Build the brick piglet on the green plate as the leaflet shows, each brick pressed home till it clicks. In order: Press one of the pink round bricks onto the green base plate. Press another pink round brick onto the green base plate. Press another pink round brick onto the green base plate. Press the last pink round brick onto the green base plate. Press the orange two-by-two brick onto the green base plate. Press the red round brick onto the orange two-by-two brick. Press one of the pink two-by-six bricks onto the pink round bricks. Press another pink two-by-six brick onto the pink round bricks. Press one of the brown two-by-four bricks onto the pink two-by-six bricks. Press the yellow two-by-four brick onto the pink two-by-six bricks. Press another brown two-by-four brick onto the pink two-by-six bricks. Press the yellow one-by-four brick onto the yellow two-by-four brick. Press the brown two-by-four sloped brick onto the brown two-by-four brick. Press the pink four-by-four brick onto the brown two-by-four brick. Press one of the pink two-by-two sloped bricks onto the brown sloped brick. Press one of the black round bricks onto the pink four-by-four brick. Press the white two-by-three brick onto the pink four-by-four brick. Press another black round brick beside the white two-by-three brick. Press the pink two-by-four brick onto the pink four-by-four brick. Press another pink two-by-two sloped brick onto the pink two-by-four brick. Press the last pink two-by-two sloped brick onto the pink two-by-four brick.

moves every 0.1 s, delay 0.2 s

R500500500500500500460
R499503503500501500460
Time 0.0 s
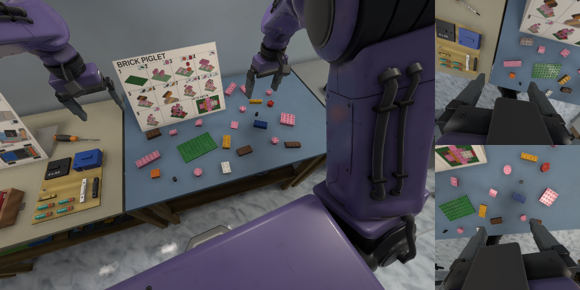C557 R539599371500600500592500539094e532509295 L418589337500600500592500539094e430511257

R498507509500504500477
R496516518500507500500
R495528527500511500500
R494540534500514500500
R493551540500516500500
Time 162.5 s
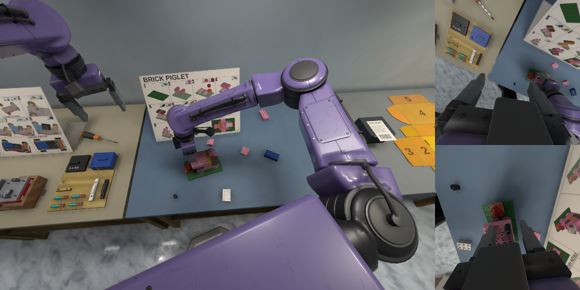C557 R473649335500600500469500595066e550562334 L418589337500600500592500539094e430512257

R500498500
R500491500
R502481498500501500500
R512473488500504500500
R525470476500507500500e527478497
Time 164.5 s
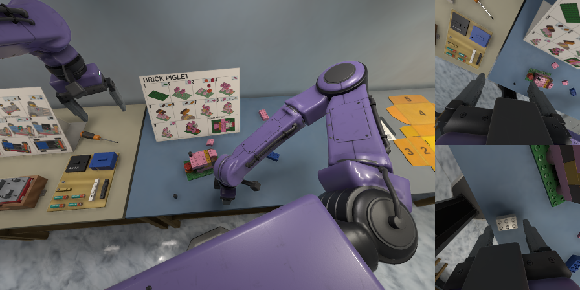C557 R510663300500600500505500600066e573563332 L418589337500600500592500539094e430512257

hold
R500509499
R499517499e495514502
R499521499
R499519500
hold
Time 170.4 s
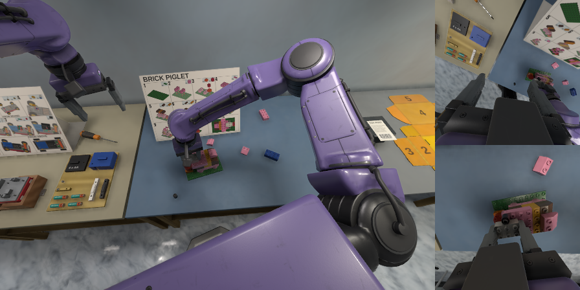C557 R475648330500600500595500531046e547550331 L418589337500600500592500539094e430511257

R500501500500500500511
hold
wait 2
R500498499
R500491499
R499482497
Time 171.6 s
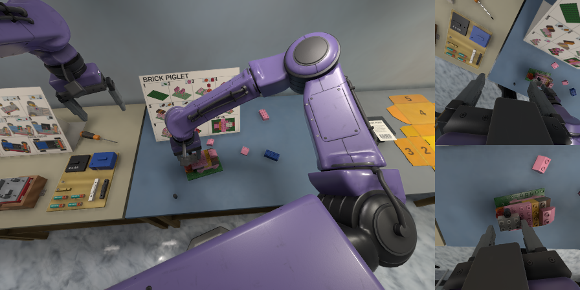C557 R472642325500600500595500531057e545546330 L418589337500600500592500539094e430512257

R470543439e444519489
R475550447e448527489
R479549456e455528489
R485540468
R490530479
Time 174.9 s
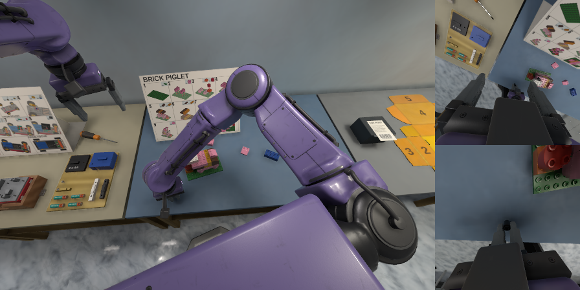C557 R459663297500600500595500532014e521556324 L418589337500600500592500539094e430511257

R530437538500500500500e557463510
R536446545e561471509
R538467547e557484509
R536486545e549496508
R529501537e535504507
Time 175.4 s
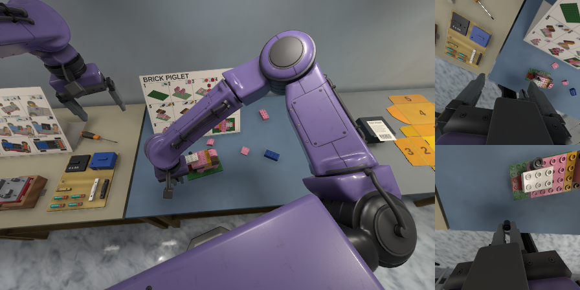C557 R468641309499600500595501531014e541543328 L418589337500600500592500539094e430512257

R521509527
R512508516
hold
hold
hold
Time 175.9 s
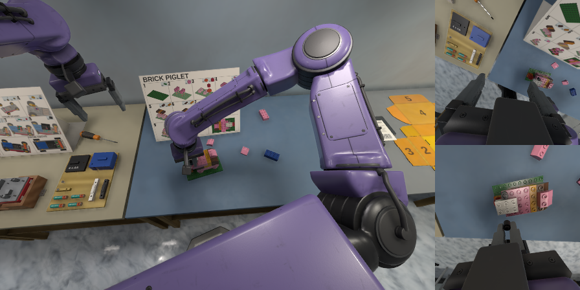C557 R477641321500600500595500531014e550544330 L418589337500600500592500539094e430511257

hold
R500507500
R500513501
R500517502
R500516503
R500513503
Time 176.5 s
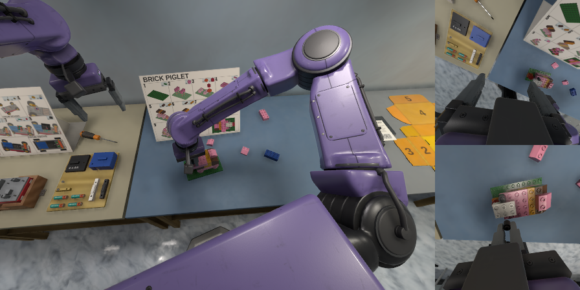C557 R477644321500600500595500531014e549546330 L418589337500600500592500539094e430511257

R500511502
R500511501e499510503
R500512500e499510503
R500512500e497508502
R500514500e496508502
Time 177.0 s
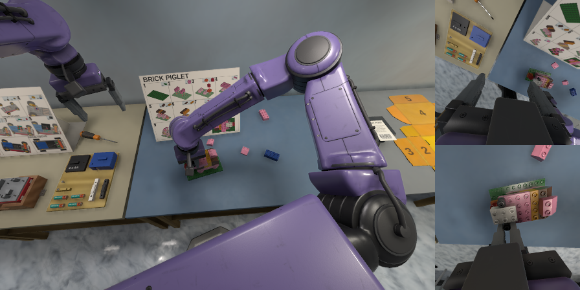C557 R477647322500600500595500531014e548548331 L418589337500600500592500539094e430511257

hold
R500513500
R500510500
R501506500
R501505500
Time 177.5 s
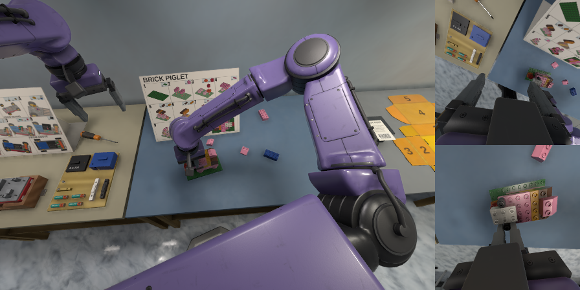C557 R477648323499600501595500531014e547549332 L418589337500600500592500539094e429512258

hold
hold
hold
R500502500
R500499500
hold
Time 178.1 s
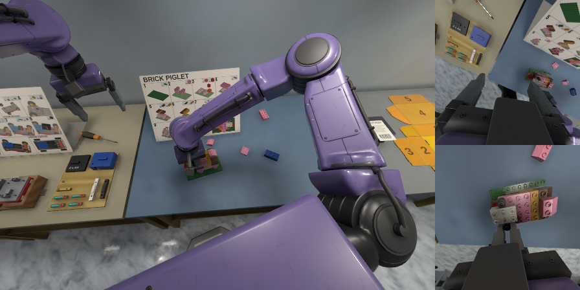C557 R477648323499600501595500531014e548548331 L418589337500600500592500539094e430512257

R500498499
R500500499
R500501499
hold
R499502500
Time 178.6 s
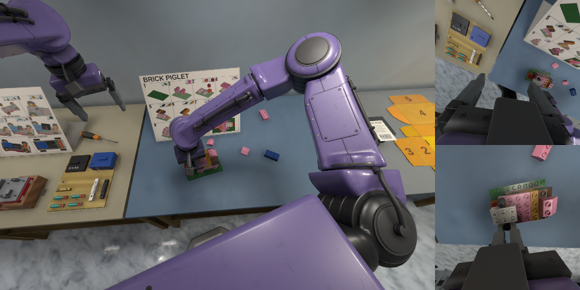C557 R477647322500600500595500531014e548548331 L418589337500600500592500539094e430511257

hold
R500503500
R500506500
R500509500
R500512500
R500513500
R500514500
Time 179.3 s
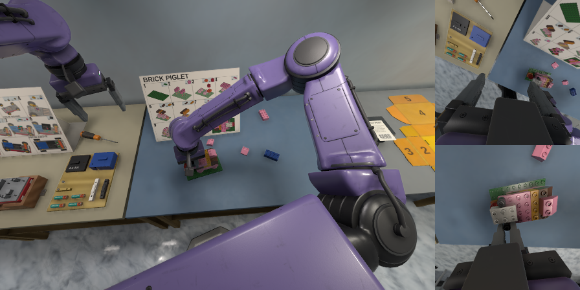C557 R477648323500600501595500531014e547548331 L418589337500600500592500539094e429512257

R500513500
R501509500e500509502
R501506500
R501505500
hold
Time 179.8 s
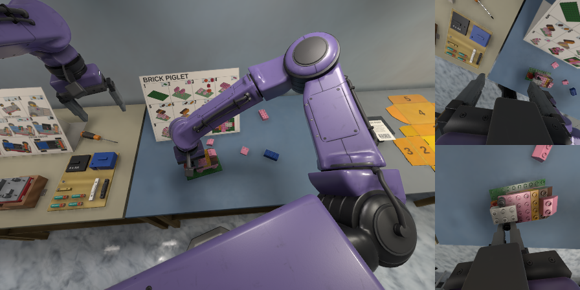C557 R477648323499600501595500531014e547548331 L418589337500600500592500539094e429512258

hold
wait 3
R500499500
R500493500
R500492500
R500492500
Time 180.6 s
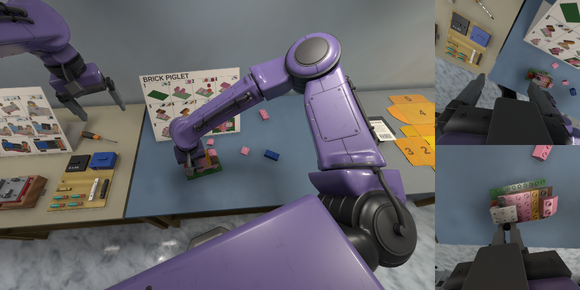C557 R477647322500600500595500531014e548548331 L418589337500600500592500539094e430511257

hold
hold
hold
hold
R499502501
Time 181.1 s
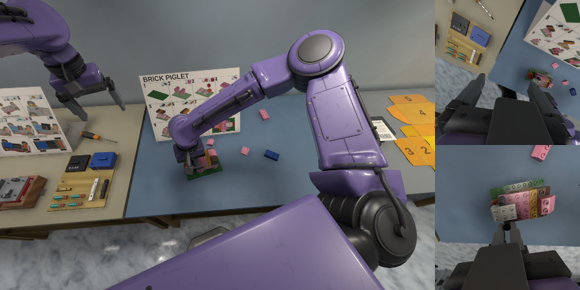C557 R477645322500600500595500531014e548547331 L418589337500600500592500539094e430511257

R499505501
R499507501
R500508500
R500510500
R500511500
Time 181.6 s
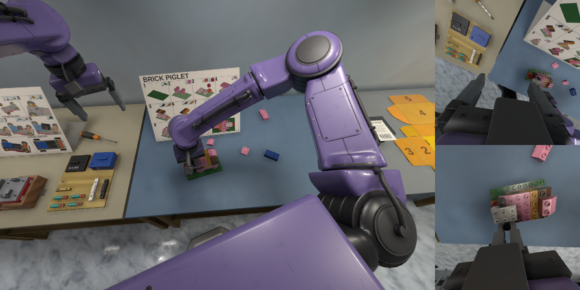C557 R477647322500600500595500531014e548547331 L418589337500600500592500539094e430511257

R500511500e497508502
R500510500e498508502
hold
hold
R500505500
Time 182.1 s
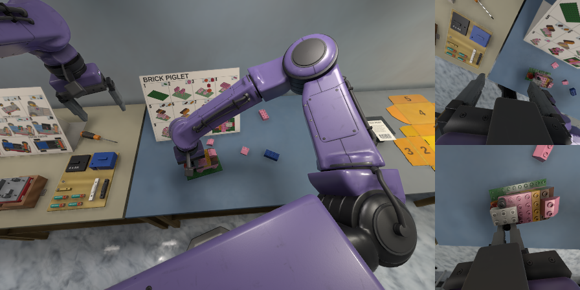C557 R476649323500600501595500531014e547549332 L418589337500600500592500539094e429512257

R500502500
R500501500
hold
hold
hold
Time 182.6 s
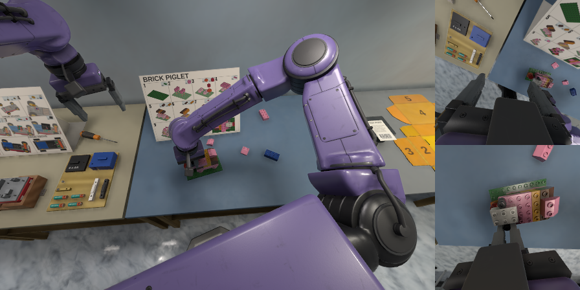C557 R477648322500600500595500531014e547548331 L418589337500600500592500539094e430512257

R500501500500500500540
R500501500500500500540
R500501500500500500540
R500500500500500500529
hold
hold
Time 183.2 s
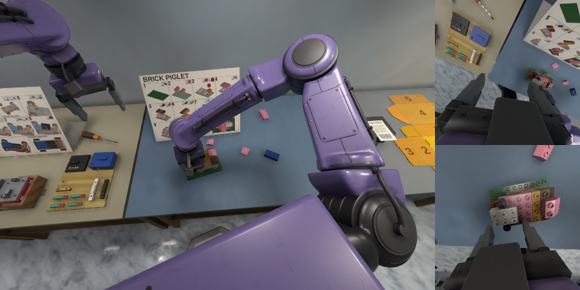C557 R477649322500600500595500531082e547549331 L418589337500600500592500539094e430511257

R500498500
R500490500
R503481502500499500500
R515475508500495500500e525491499
R529474515500489500500
R547479525500482500500
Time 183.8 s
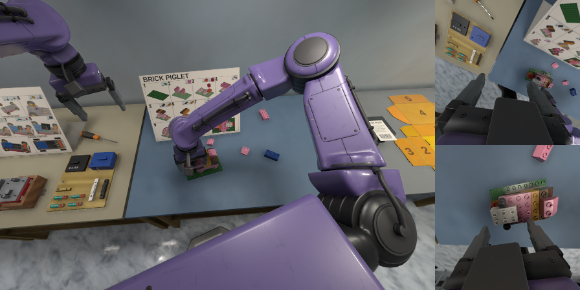C557 R477646323500600500595500532082e549546330 L418589337500600500592500539094e430511257

R559484532500477500500e568503495
R566490538500474500500e573511492
R569493540500473499500e574515487
R569498542500472499500e568519484
R568502544500472499500e562522481
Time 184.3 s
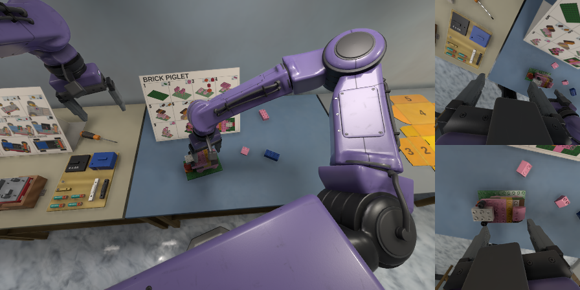C557 R495639333499600500584500554082e573548329 L418589337500600500592500539094e430511257

R566508546500472499500
R565513549500472499500
R563516551500471499500
R561518553500471499500
R558519555501472499500e521520489
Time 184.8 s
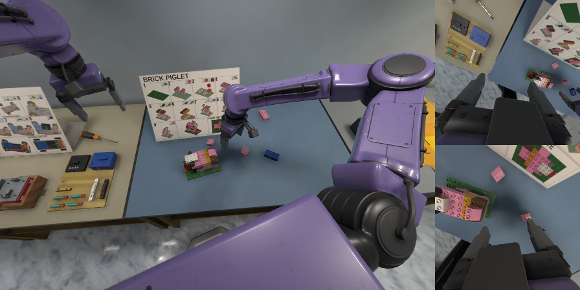C557 R519640350499600500560501580082e594556322 L418589337500600500592500539094e430511257

R555520557501472499500e513520494
R552520560501472500500
R550520562501472500500
R548521564501472500500
R546522565501472499500
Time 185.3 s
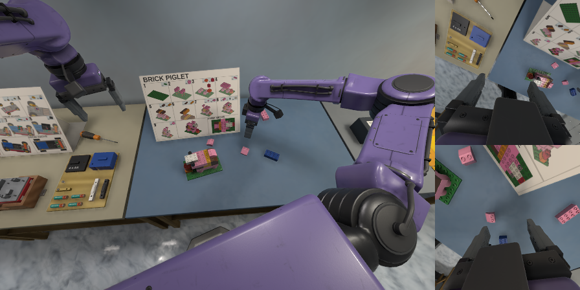C557 R540647371500600499527501596082e599563320 L418589337500600500592500539094e430511257

R543523567501472499500
R540524566501473500500
R536524561501476500500
R530523553501479500500
R522520540501484500500
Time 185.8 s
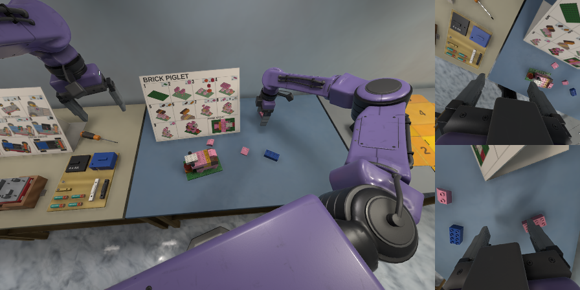C557 R557656395500600499491501600082e588569326 L418589337500600500592500539094e430512257

R514516528501489500500
R507511516
R502506508
hold
hold
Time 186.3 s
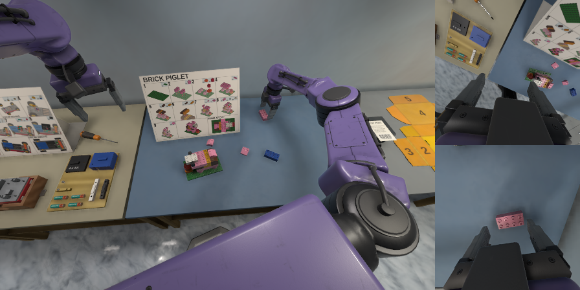C557 R564662408500600499474501597082e576578331 L418589337500600500592500539094e430512257

R499500500501500500500
R500500500
hold
hold
hold
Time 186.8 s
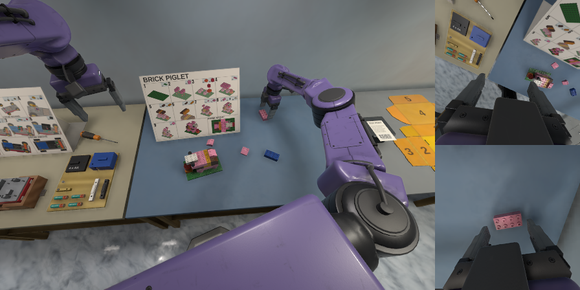C557 R564663408500600500474500596082e576578331 L418589337500600500592500539094e430512257

hold
R498509500
R496517501500499500500
R496521501
R497519501
R499512500
hold
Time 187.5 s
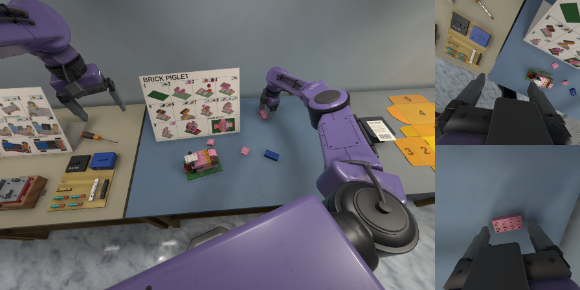C557 R563667409500600500473500596082e573582331 L418589337500600500592500539094e430512257

hold
hold
hold
hold
R500500500500500500460
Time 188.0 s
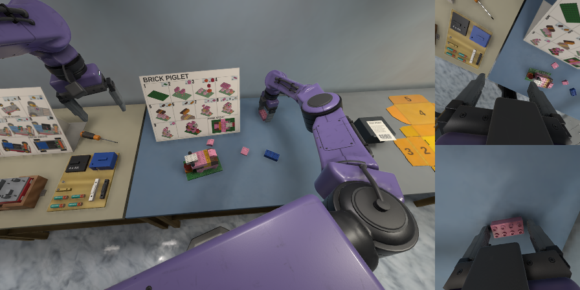C557 R563669409500600500473500596082e572583331 L418589337500600500592500539094e430512257

R500500500500500500460
R500500500500500500460
R500500500500500500490
R500495500500500500490
R500486500500500500490
R497474495e524480497
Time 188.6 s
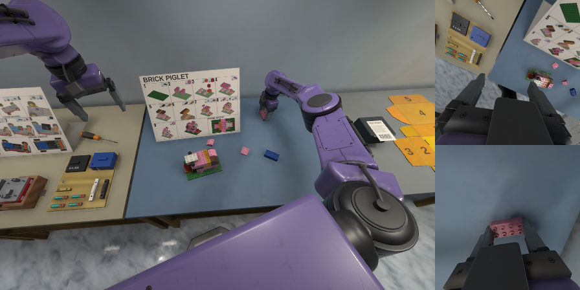C557 R563670409500600500473500596062e572583331 L418589337500600500592500539094e430512257

R492463485
R482458469
R473459451500499500500
R464464436
R457468427e546474474
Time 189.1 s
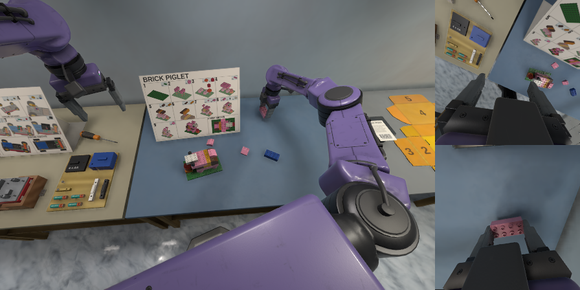C557 R561659404500600501473499596062e585571328 L418589337500600500592500539094e430512257

R453472424e537483476
R449474425498499500500
R446475428
R442476431499499500500
R438477433499499500500
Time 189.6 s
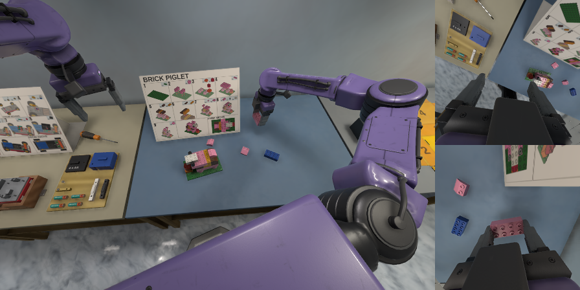C557 R545647379500600501472499596062e599563320 L418589337500600500592500539094e430512257

R434478437e483485510
R431480441499499500500e472483516
R427483445499499500500e461483521
R424488448e450482524
R421495451499499500500e439484525
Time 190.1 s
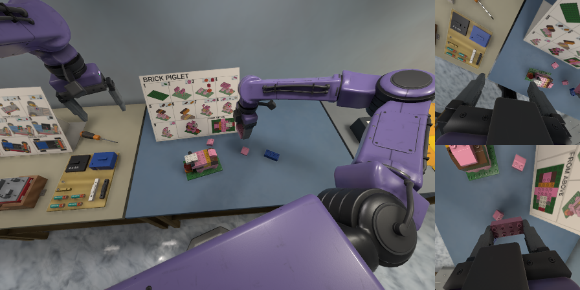C557 R521639355500600501471500596062e593557323 L418589337500600500592500539094e430512257

R424502456e434489523
R431508462e436495519
R443511470500499501500
R459512479
R473510487
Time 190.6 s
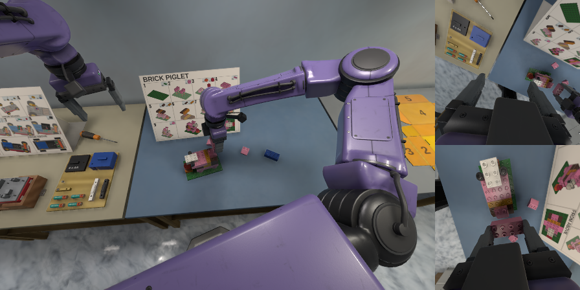C557 R494638338501600500470500595062e570553331 L418589337500600500592500539094e430511257

R486507493
hold
hold
hold
hold
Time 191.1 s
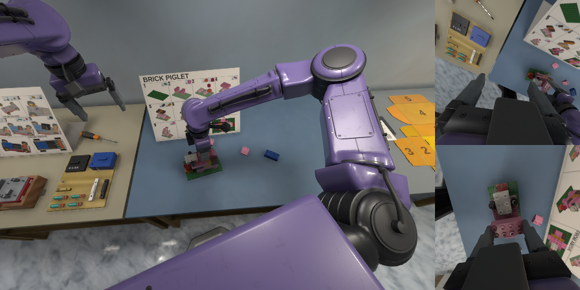C557 R485641334500600500469500595062e563554332 L418589337500600500592500539094e430511257

R499506500
R499512499
R498516499
R497516498
R497514499
R498512499
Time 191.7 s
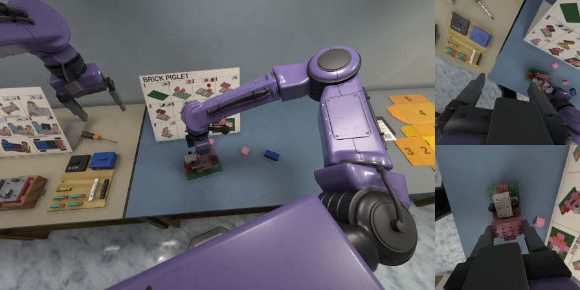C557 R485645333500600500469500595062e561556333 L418589337500600500592500539094e430512257

R499514500e497511502
R500516500
R500516500
R500518500
hold
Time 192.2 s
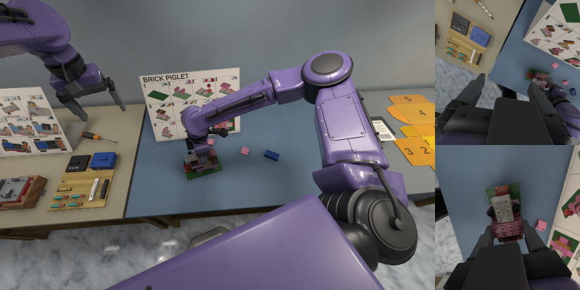C557 R484648334500600501469499595062e560558334 L418589337500600500592500539094e429512258

R500514500
R501508500
R501503500
R501501500
hold
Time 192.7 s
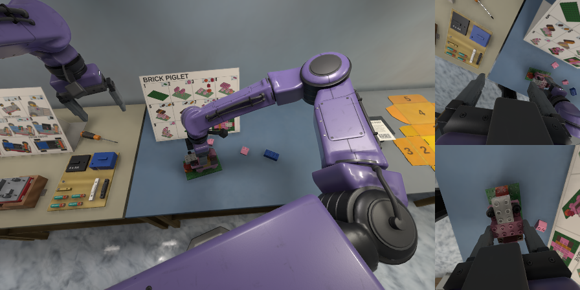C557 R484649334500600500469499595062e560558334 L418589337500600500592500539094e430512258

hold
hold
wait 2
R500501500499500500511
hold
hold
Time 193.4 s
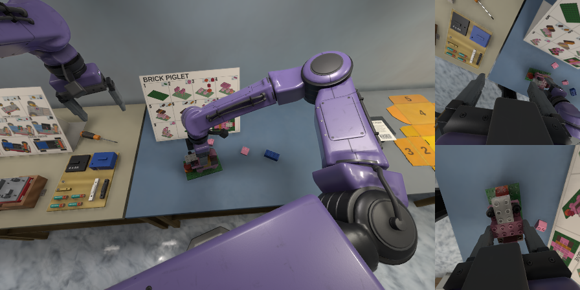C557 R484649333500600500469500595062e560558333 L418589337500600500592500539094e430511257

R500500500500500500500
R500498500
R500491500
R501483502500501500500
R503476511500506500500e508488497
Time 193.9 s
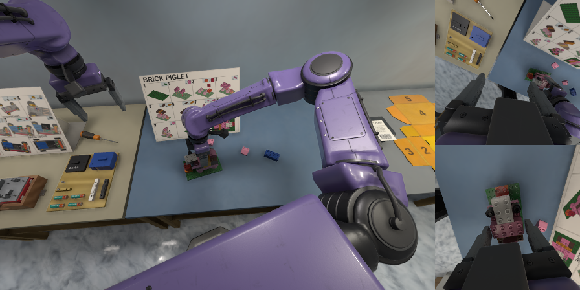C557 R484649333500600500469500595073e560558333 L418589337500600500592500539094e430512257

R507474522500513500500e510490497
R511478537500521500500e512492497
R514485548500527500500e511496498
R517496556500530500500e508500499
R517507557500531500500e503506501
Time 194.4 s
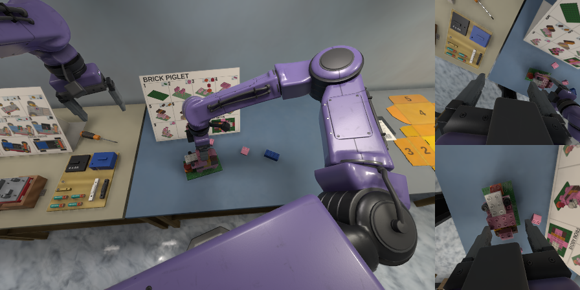C557 R486641340500600500482500598073e564554332 L418589337500600500592500539094e430512257

R516525552500529500500e498515503
R513543544500524500500e492524505
R510554532500518500500e487530506
R506556521501511500500e486529505
R504547511501506500500e490524503
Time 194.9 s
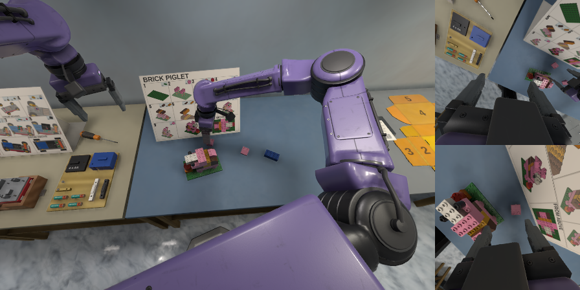C557 R492647359500600499519501598073e563559333 L418589337500600500592500539094e430511257

R502535504e492518502
R500521500e496512501
R500511500
hold
hold
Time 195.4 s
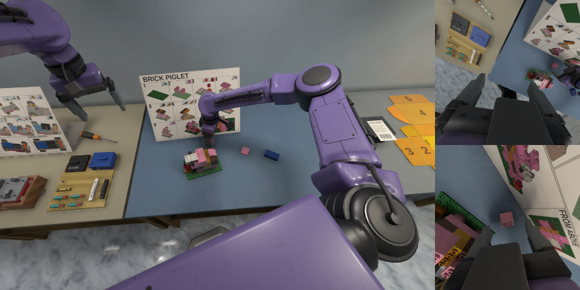C557 R493662363500600500526500597073e560566334 L418589337500600500592500539094e430511257

hold
hold
R500508500500500500477
R499516500
R499520500
